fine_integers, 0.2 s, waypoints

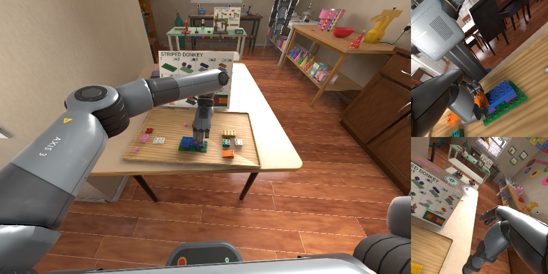R 644 -242 1152, 0 0 -100, 95 -30 0, 96, tips 17 -13 122, 29 106 123, 6 107 125, -18 107 121. L 527 3 795, -1 3 -100, 99 -14 -2, 31, tips 16 -22 123, 26 -70 124, 6 -70 124, -14 -43 57. Base. Camera 130 -4 1224, 68 -3 -73, -5 -100 0
64447,-24211,115171,-25361,-18519,7,9600,1685,-1272,12193,2906,10597,12349,560,10700,12461,-1797,10679,12108,52716,320,79467,-23478,-20451,-107,3129,1639,-2188,12288,2560,-6970,12440,560,-6965,12418,-1355,-4280,5651,0,0,0

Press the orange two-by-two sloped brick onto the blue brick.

64424,-24185,115191,-25363,-18522,4,9600,1682,-1267,12195,2905,10593,12350,560,10697,12462,-1797,10676,12109,52690,334,79426,-23472,-20455,-108,3793,1638,-1838,12289,2553,-7300,12447,560,-7292,12420,-1347,-4289,5653,-14,0,3
